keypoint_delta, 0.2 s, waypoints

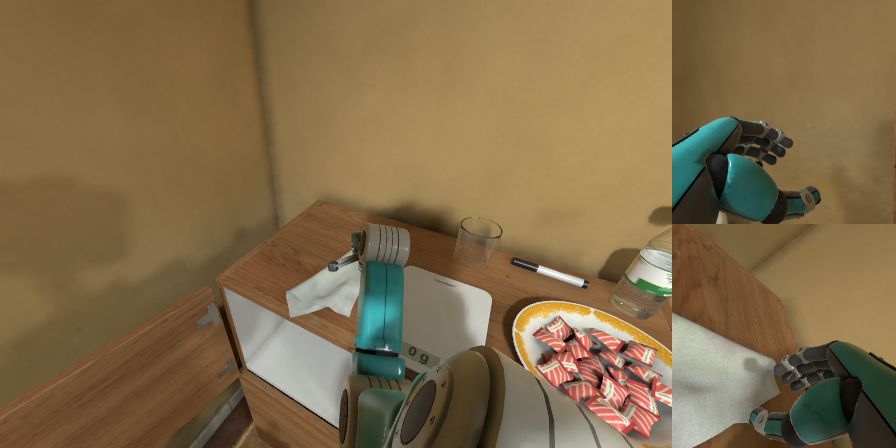R 45 364 434, 1 96 27, -17 -26 95, 29, tips 10 11 82, 14 50 83, 2 50 83, -8 51 80, -19 52 72. L -360 432 -124, -44 47 77, 87 44 23, 35, tips 10 -9 82, 14 -53 83, 2 -54 83, -8 -54 80, -18 -55 72. Head -60 33. Camera 1224, 0 55 84, 100 0 0

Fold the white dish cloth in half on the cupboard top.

R493500490497502469501510481t500500500i500500500m500501500r500500500l500500500 L500500500496498499504502501t500500500i500500500m500501500r500500500l500500500
